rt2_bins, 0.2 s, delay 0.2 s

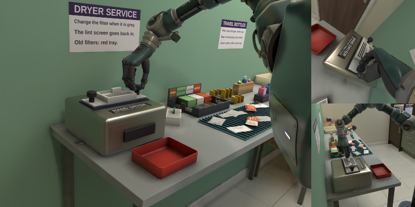R 442 -462 156, -3 1 -100, 60 80 -1, 24, tips 15 22 125, 24 61 126, 6 61 126, -10 40 66, -21 39 60. Base. Camera 221 382 372, 17 -94 -30, -98 -20 8

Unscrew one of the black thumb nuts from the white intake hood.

0 128 127 128 128 126 204 241 129 144 122 127 120 125 127 121 124 128 128 125 128 128 126 128 128 128
